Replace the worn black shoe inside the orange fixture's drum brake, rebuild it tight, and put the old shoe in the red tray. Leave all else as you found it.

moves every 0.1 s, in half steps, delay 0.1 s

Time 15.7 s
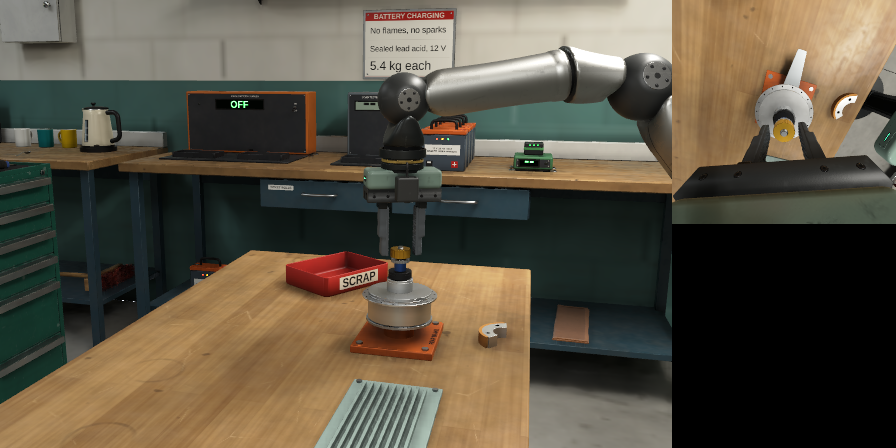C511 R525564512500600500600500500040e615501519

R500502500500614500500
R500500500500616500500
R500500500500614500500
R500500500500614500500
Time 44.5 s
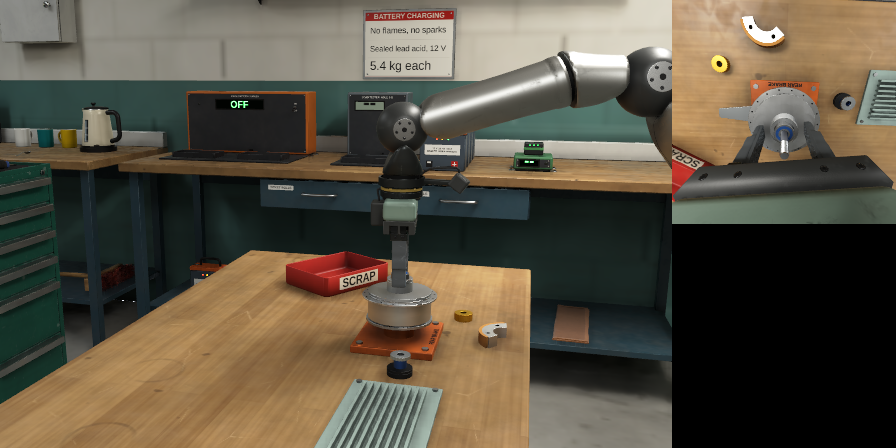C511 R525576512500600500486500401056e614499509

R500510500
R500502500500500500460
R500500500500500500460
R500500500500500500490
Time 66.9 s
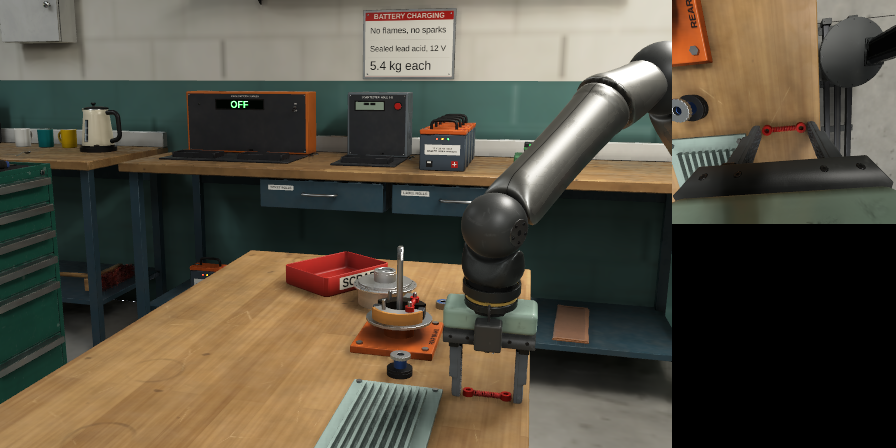C511 R549599461504599514596500473074e614498498

hold
R500496500
R500488500
R497472510500496500500
R490454525500486500500
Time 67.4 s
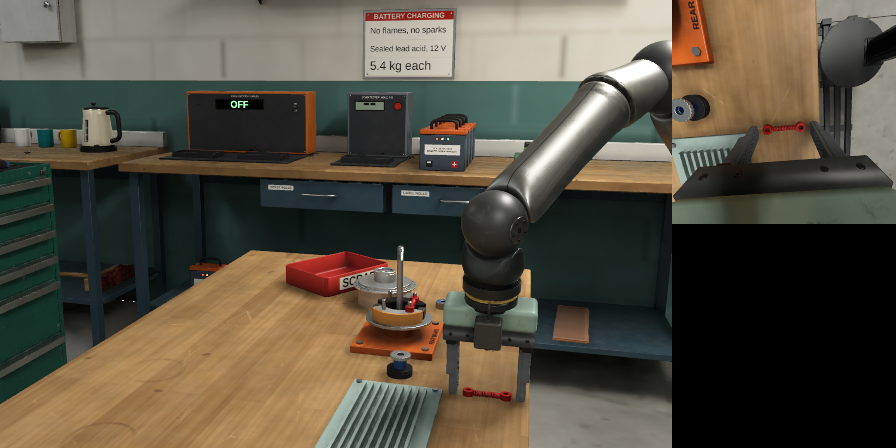C511 R549597461503599514596500473074e614497498

R483446546500468500500
R474448565500444500500
R471458572500428500500
R471466568500422500500
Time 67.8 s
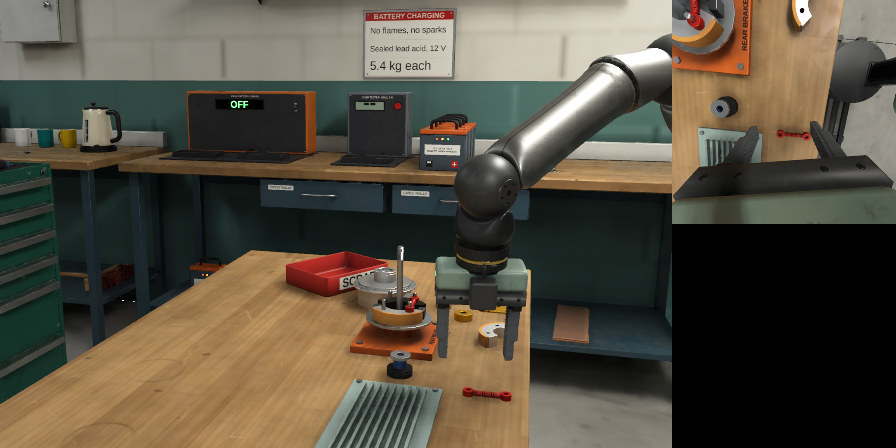C511 R546588469501599514600500492074e620495502

R474472565500420500500
R474476565500420500500
R472480564500420500500e511506550
R471484568502418500500
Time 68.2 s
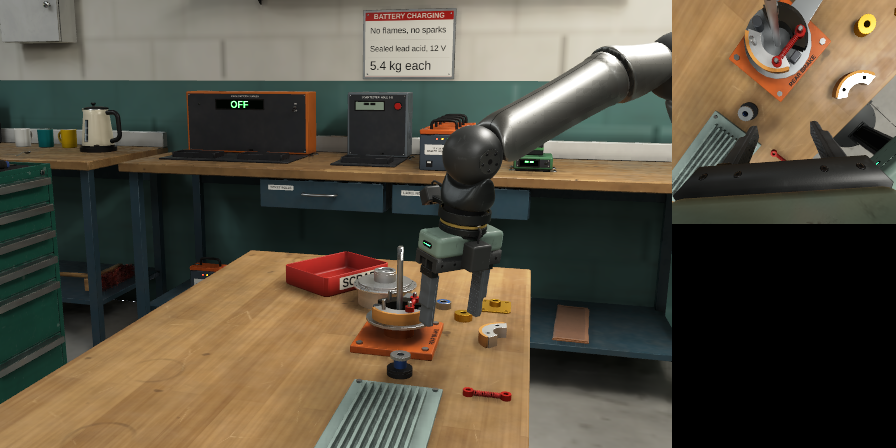C511 R540580486492599511583500556074e625493510

R470486574502424500500
R470490576500434500500
R473502571500450500500
R480514554500472500500
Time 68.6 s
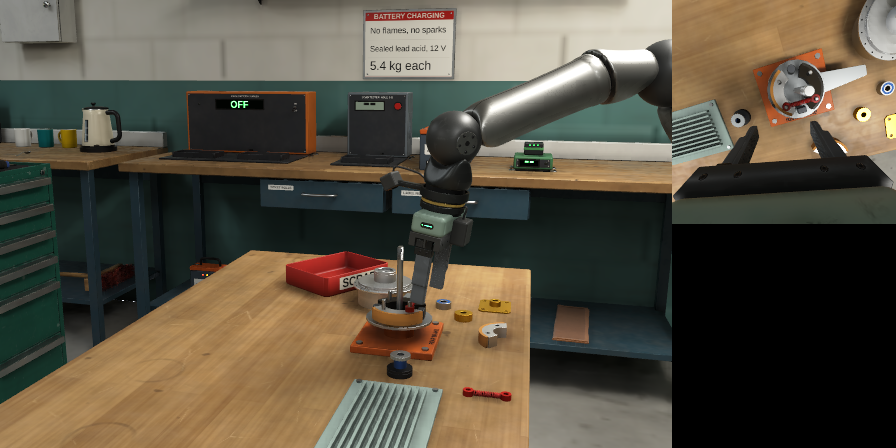C511 R534577500488599506545500589074e625497523

R487524530500488500500
R494530513
R500526502
R500518498
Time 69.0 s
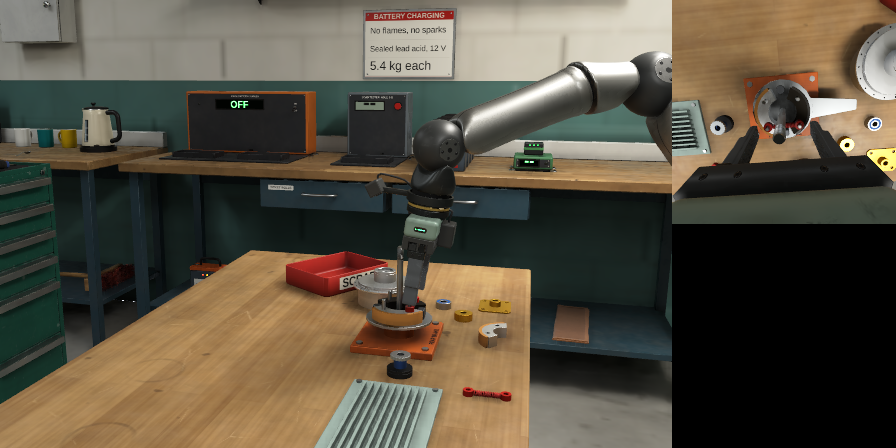C511 R530581511487599504526500596074e623500529

R500512498
hold
R500502500500500500460
R500500502500500500460
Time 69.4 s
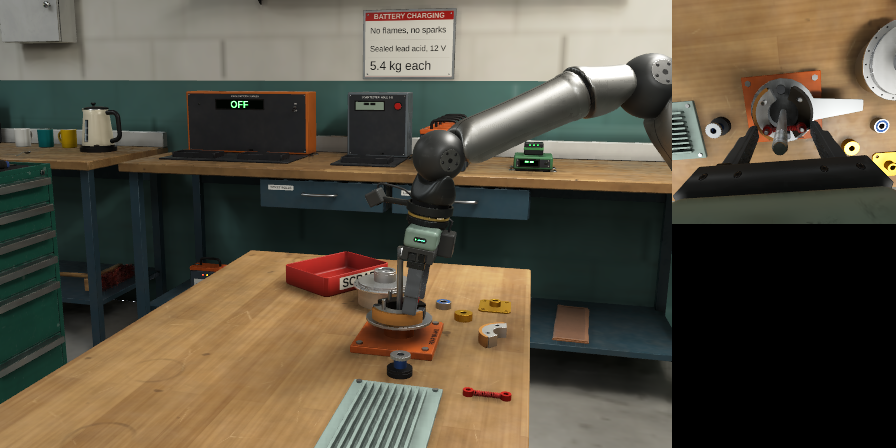C511 R530584510487599504527500596074e623501529

R500500502500500500460
R500500500500500500490
R500500500500500500490
R500500500500500500490
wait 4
R500478500
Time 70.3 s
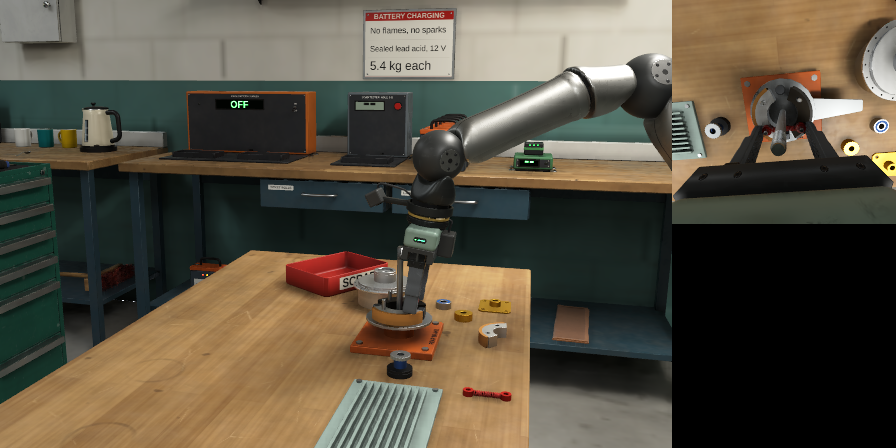C511 R530584510487599504527500596061e623501529

R503460496500502500500
R512462488500514500500
R520476477500532500500
R527494468500556500500
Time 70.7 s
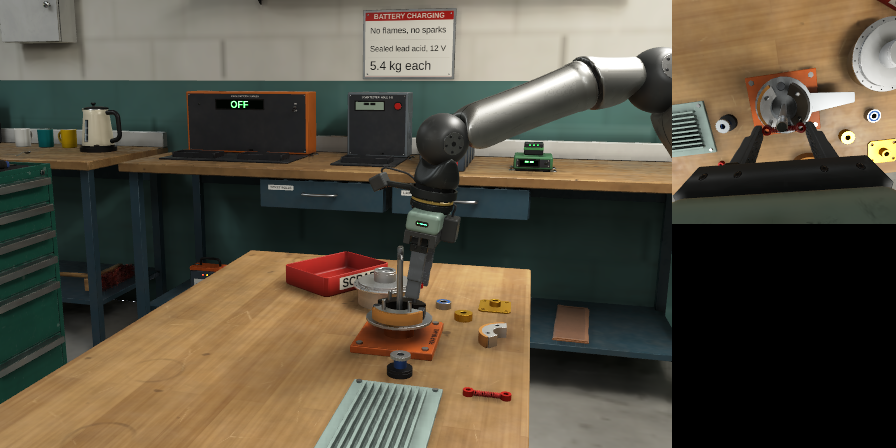C511 R532578509487599505534500594061e625499527

R531508466500576500500
R529514468500584500500
R526516474500588498500
R524516475500590498500
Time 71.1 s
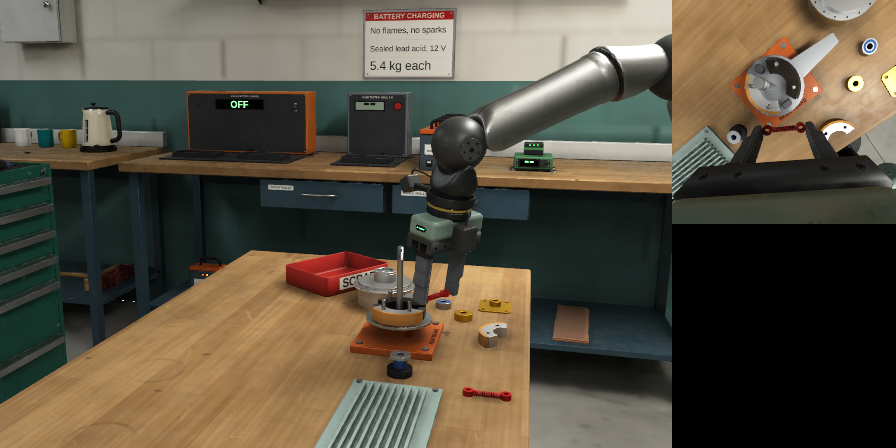C511 R538579502490599510575500566061e627494517

R524516477500590500500
R524518477500590500500e491500480
R522520477500590500500e488502484
R522522477500590500500e489502482
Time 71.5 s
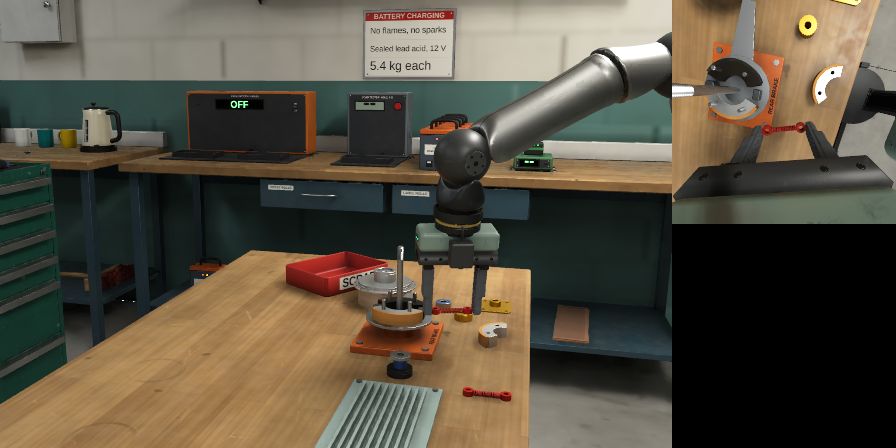C511 R544583496501599514600500494061e626493510

R524522473500590500500e491502482
R525526471500590500500
R525532471500586500500
R520540475500568500500
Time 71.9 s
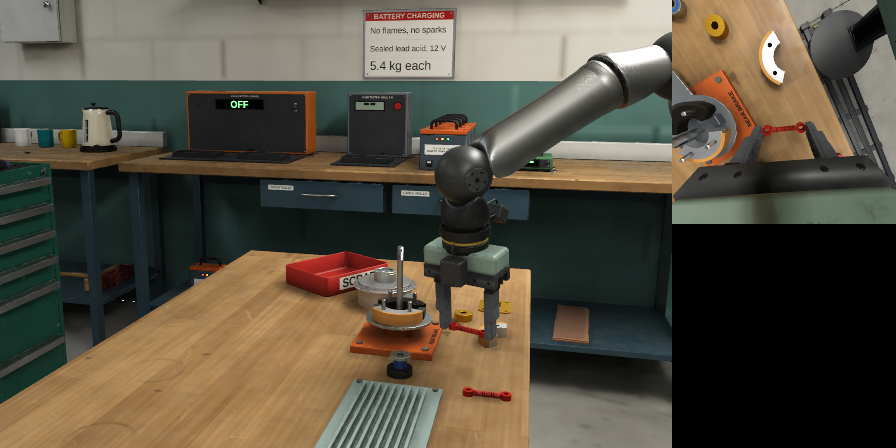C511 R549589490509599510573500432061e623493506

R517546478500548500500
R510540487498526500500
R503528496
R500514500
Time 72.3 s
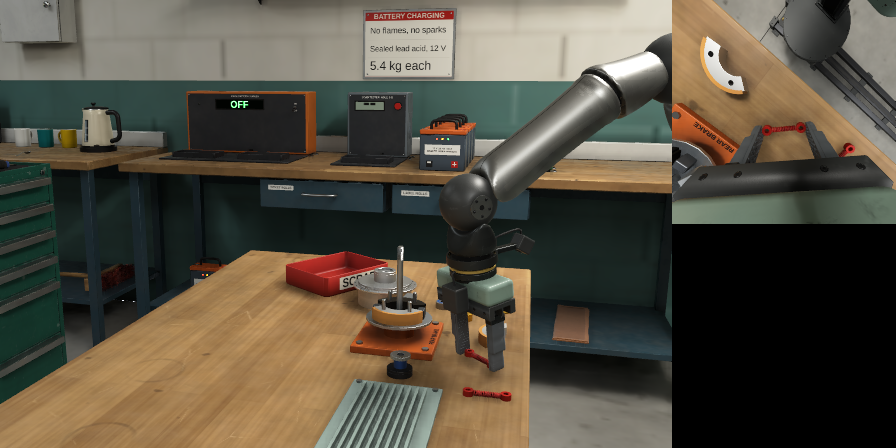C511 R552598486512599507549500413061e621494504

R500504500
hold
hold
R500500500502500500513
hold
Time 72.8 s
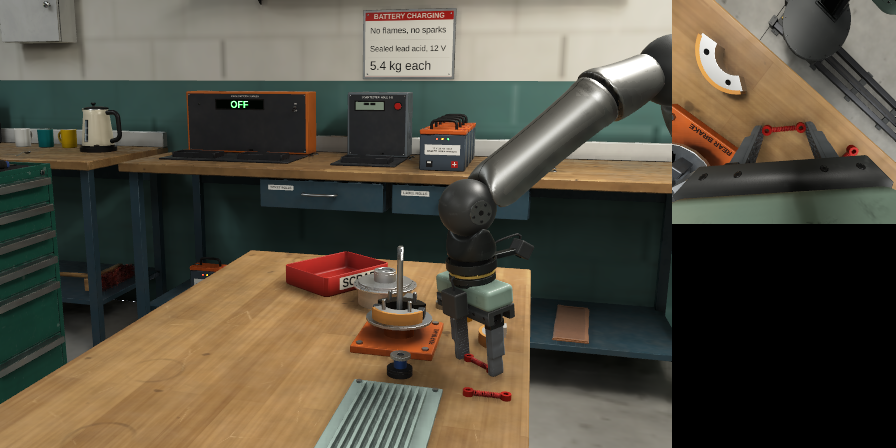C511 R552599486512599506550500413061e620495505

R500500500500500500500
hold
R500496500
R500488500
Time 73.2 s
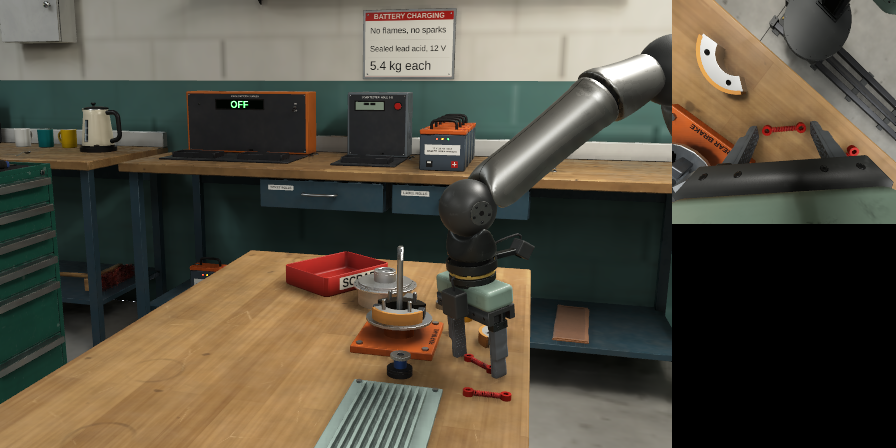C511 R552599486512599507549500413074e620495504

R495468505500510500500
R487444516500528500500
R480434527500550500520
R475440533500572498500
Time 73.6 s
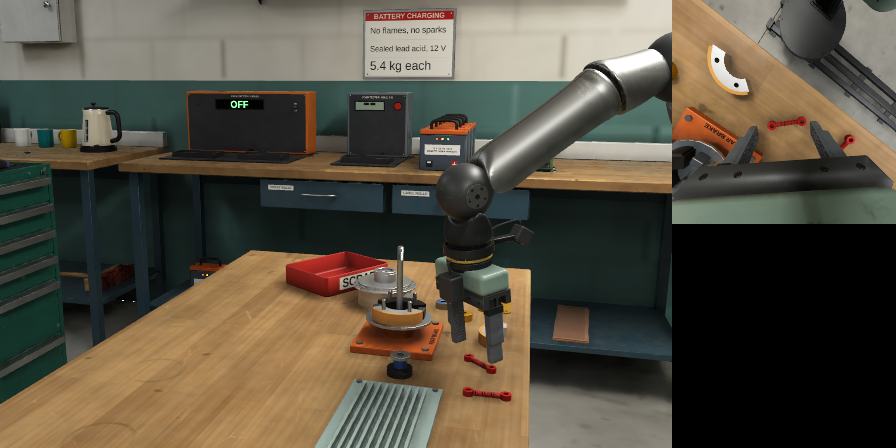C511 R551592488513599506541500409074e622494504

R473452532500586498500
R473462532500590498500
R473466530500588498500
R473470530498588498500
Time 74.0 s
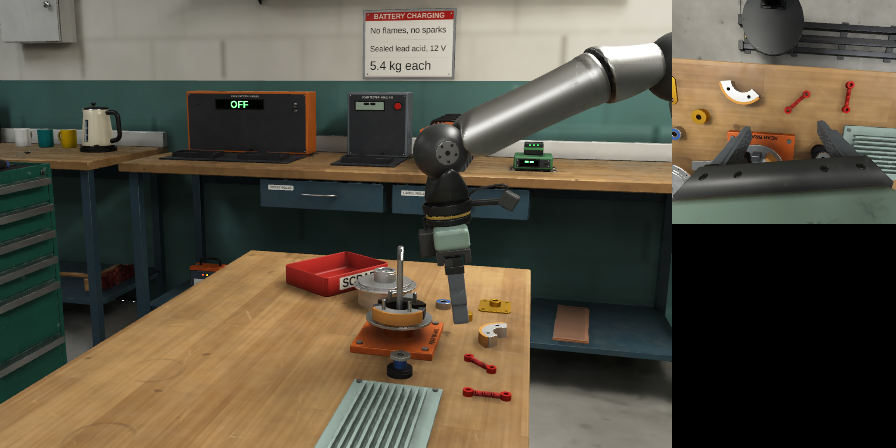C511 R545580495515599497480500402094e622494505

R473472530498588500500
R471476532500588500500
R469478534500590500500
R466480537498590500500e494504511
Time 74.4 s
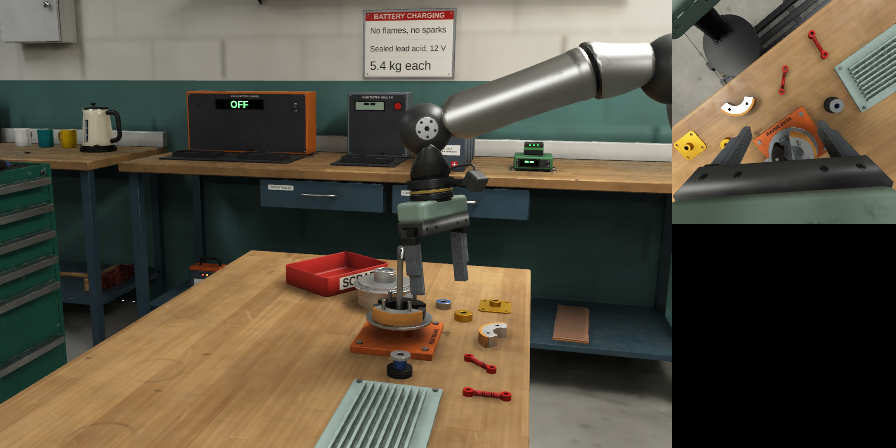C511 R539574502510599488422500437094e621495505

R463488543498586500500e490508515
R458502548500584500500
R463524543500572500500
R473548532500554500500
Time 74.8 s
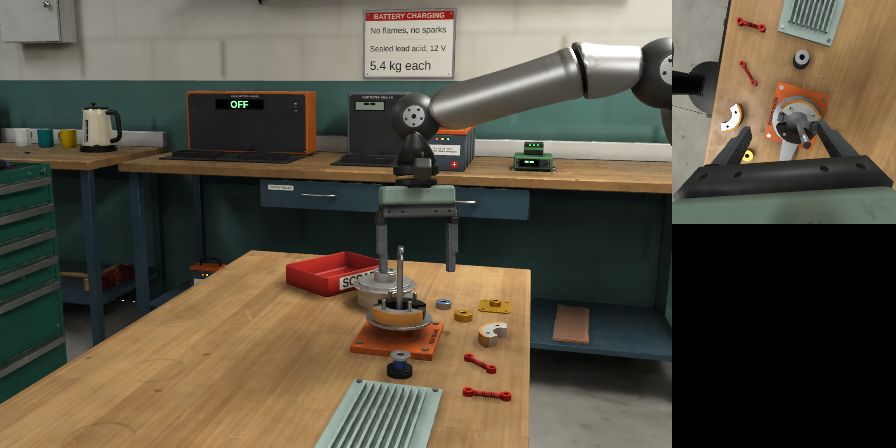C511 R530571512500599483400500499094e618496508

R485564520500532500500
R493562507500512502500
R500548502
R500532500500500500500
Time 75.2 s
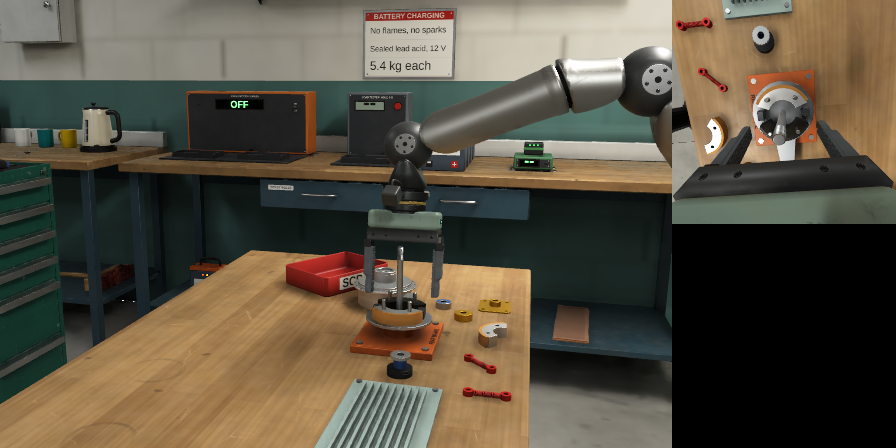C511 R526582517496599483404500526094e614499509

R500518500
hold
R500500500500500500460
R500500498500500500460
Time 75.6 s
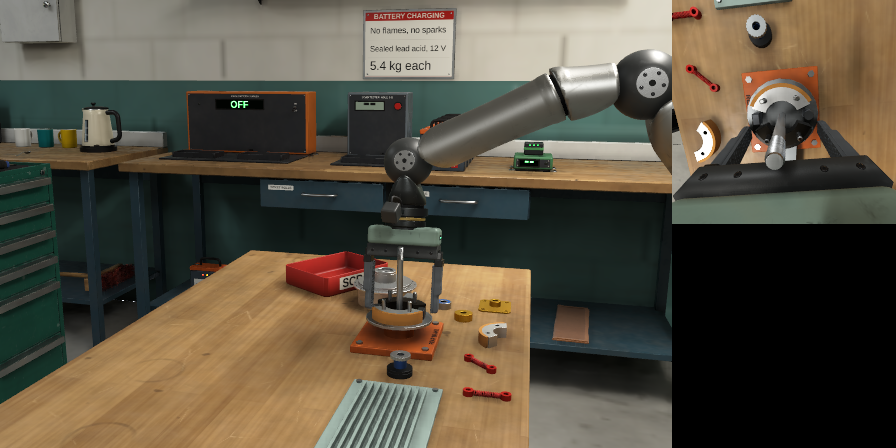C511 R526588517496598483404500527094e613500510

R500500500500500500460
R500500500500500500490
R500500500500500500490
R500500500500500500490
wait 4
R500486500
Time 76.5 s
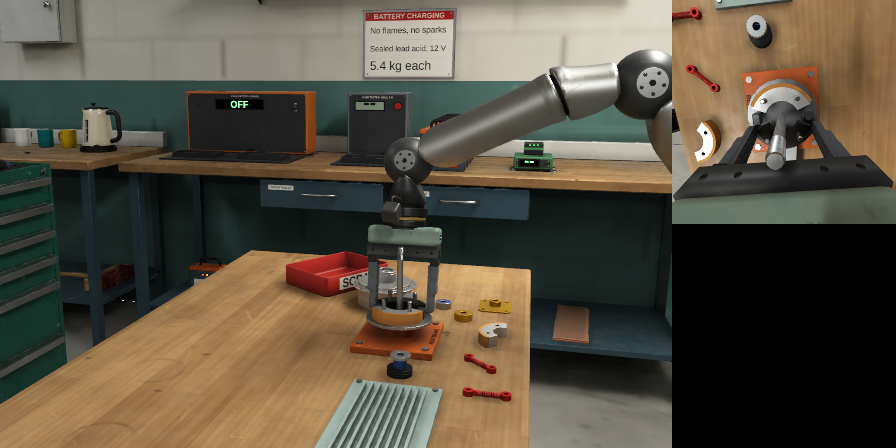C511 R526588517496598483404500527080e613500510

R500470500
R500456500
R502450502
R509456520500498500500
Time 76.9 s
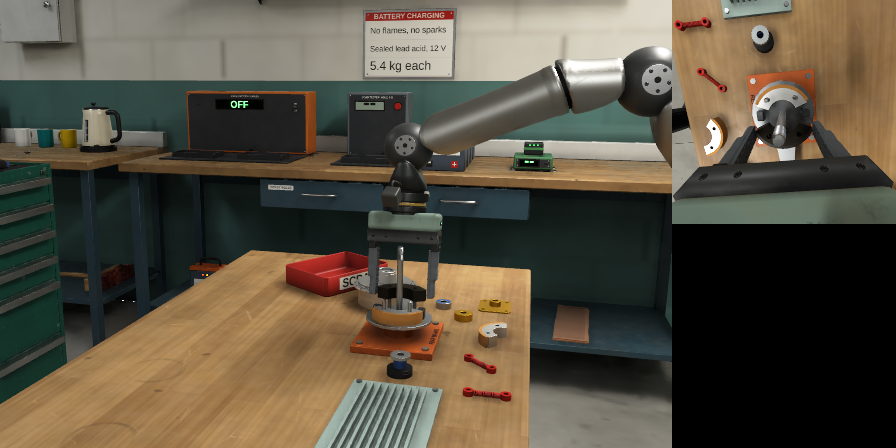C511 R527583517496598483404500527080e614499509

R518468541500494500500
R528484567500488500500
R537494587500480500500
R542504595500472500500
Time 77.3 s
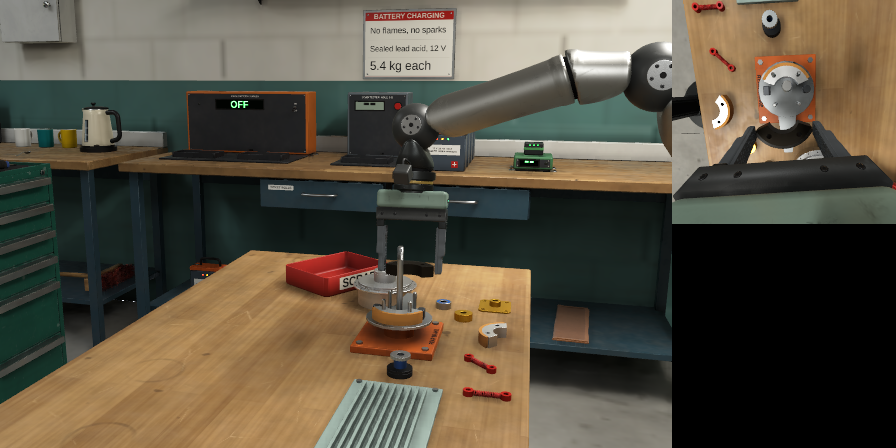C511 R532575528497598483402500520080e618497511

R542510593500468500500
R541516591500466498500
R539520589500464500500
R541528589500464500500
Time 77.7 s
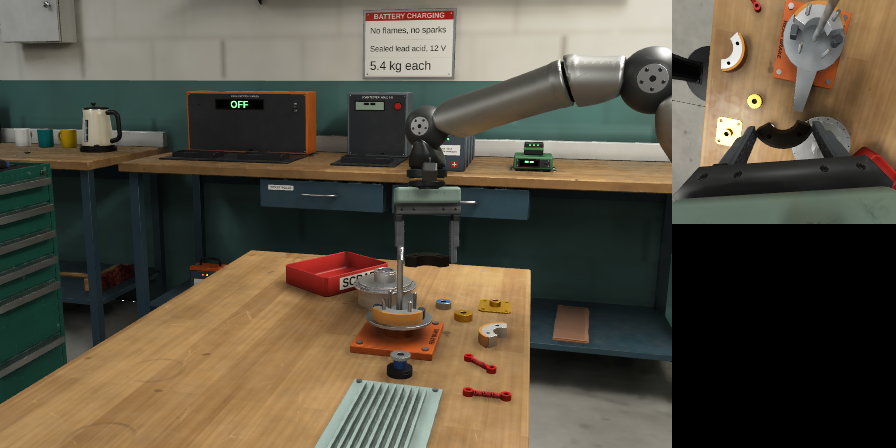C511 R541578548501598482400500495080e620499519

R541534589500466500500e503516549
R538544585502470498500e501520549
R535552578502476500500
R524556554500484500500
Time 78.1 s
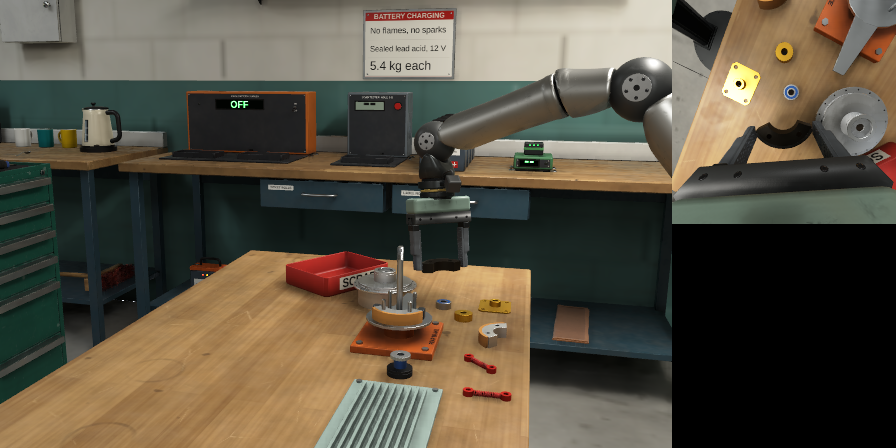C511 R550586568506598483404500470080e620502530

R513554532500492500500
R504544513
R502530502
R500514498
